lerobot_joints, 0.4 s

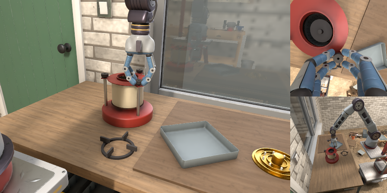R joints 7 31 110 0 38 65, 733 -68 184, 0 0 -100, 30 -95 0, 16, tips 19 -17 147, 18 16 146, -18 16 147, -18 -16 146. Torso joints 522. Camera 119 -330 402, 86 33 -39, 38 -93 4
{"j1.pos": 7.5, "j2.pos": 31.4, "j3.pos": 110.1, "j4.pos": -0.1, "j5.pos": 38.4, "j6.pos": 65.3, "grip.pos": 13, "thumb_x.pos": 18.6, "thumb_y.pos": -16.5, "thumb_z.pos": 147.0, "index_x.pos": 18.4, "index_y.pos": 15.7, "index_z.pos": 146.5, "middle_x.pos": -18.4, "middle_y.pos": 16.4, "middle_z.pos": 146.8, "ring_x.pos": -18.4, "ring_y.pos": -15.9, "ring_z.pos": 146.5, "t1.pos": 522.3}

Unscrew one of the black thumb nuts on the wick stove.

{"j1.pos": 7.6, "j2.pos": 31.4, "j3.pos": 110.1, "j4.pos": 0.5, "j5.pos": 38.3, "j6.pos": 121.3, "grip.pos": 10, "thumb_x.pos": 18.6, "thumb_y.pos": -12.6, "thumb_z.pos": 147.0, "index_x.pos": 18.4, "index_y.pos": 12.7, "index_z.pos": 146.5, "middle_x.pos": -18.4, "middle_y.pos": 12.4, "middle_z.pos": 146.8, "ring_x.pos": -18.4, "ring_y.pos": -12.9, "ring_z.pos": 146.5, "t1.pos": 522.3}
